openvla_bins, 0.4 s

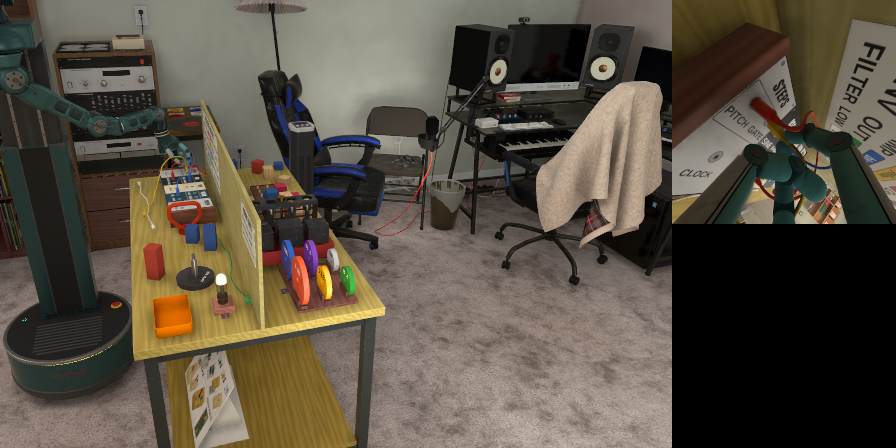R -654 -256 2423, 64 76 -4, 53 -48 -70, 16, tips 0 29 104, 9 5 150, -9 5 149. Base. Camera 1792, 3 -89 -45

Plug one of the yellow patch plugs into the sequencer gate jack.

127 136 132 128 128 128 2 128 128 128 128 128 128 128 128 128 128 128 128
